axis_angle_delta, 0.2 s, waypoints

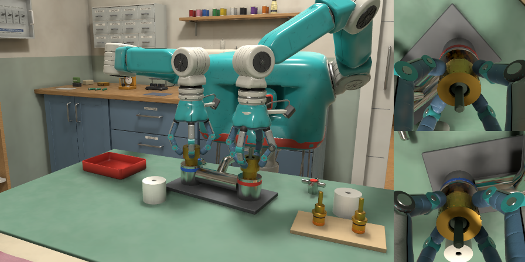R 475 -86 93, -1 0 -100, 93 36 0, 41, tips 0 -27 122, 27 0 122, 0 27 122, -27 0 123. L 515 68 97, 1 0 -100, 22 98 0, 41, tips 0 27 122, 27 0 123, 0 -27 122, -27 0 122. Base. Camera 1262 230 338, -91 -35 -23, -36 93 0

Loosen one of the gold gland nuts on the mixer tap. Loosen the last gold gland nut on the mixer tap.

right position: 0.0 0.0 0.0; rotation: -0.02 0.00 -1.00 27.9; gripper: 5.3; thumb: 0.0 -0.7 0.0; index: 0.6 0.0 0.0; middle: 0.0 0.6 0.0; ring: -0.7 0.0 0.0
left position: 0.0 0.0 -0.2; rotation: 0.01 0.01 -1.00 27.4; gripper: 5.3; thumb: 0.0 0.7 0.0; index: 0.7 0.0 0.0; middle: 0.0 -0.6 0.0; ring: -0.7 0.0 0.0
base: 0.0 0.0 0.0
